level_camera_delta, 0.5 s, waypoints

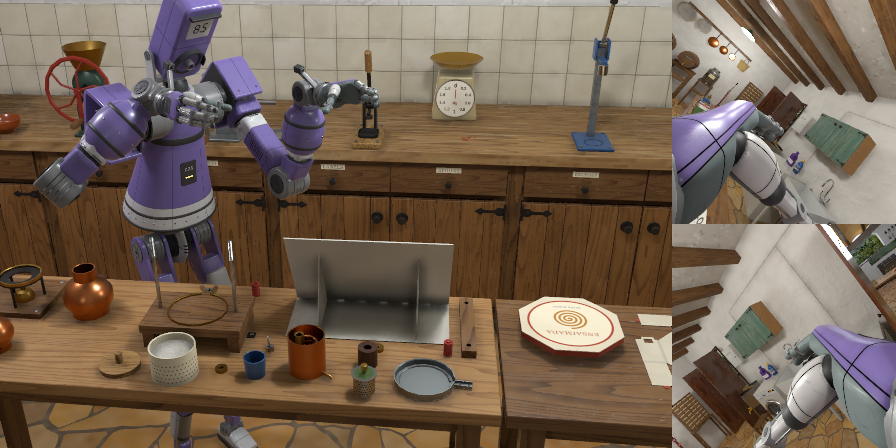R -264 515 1650, 98 16 -15, -12 -21 -97, 96, tips 15 -12 123, 21 106 124, 4 106 125, -13 107 122. L 22 555 1818, 5 9 -99, -95 31 -2, 96, tips 15 12 123, 21 -106 124, 4 -106 125, -13 -107 122. Base. Camera 1959, -1 43 90, 100 2 0

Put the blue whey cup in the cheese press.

R500499501500500500500 L500499501500500500500 B514484521
